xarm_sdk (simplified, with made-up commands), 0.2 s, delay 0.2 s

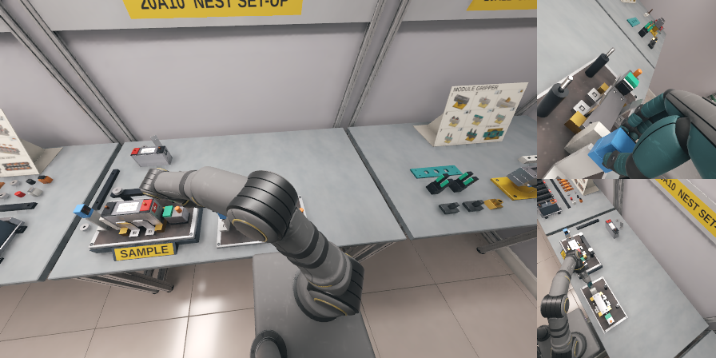R 304 278 153, -1 -6 -100, -3 -100 6, 18, tips 14 24 104, 17 54 105, 4 54 105. Base. Head -6 53. Camera 13 153 691, 60 -6 -80, -10 -100 0
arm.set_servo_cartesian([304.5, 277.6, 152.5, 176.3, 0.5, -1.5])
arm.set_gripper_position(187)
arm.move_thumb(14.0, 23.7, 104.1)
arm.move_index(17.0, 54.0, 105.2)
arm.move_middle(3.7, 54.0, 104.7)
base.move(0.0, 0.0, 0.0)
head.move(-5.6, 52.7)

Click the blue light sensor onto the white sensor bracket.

arm.set_servo_cartesian([305.2, 278.7, 147.4, 176.8, 0.5, 1.5])
arm.set_gripper_position(31)
arm.move_thumb(16.5, 53.8, 90.4)
arm.move_index(16.7, 34.2, 97.2)
arm.move_middle(4.0, 43.6, 100.6)
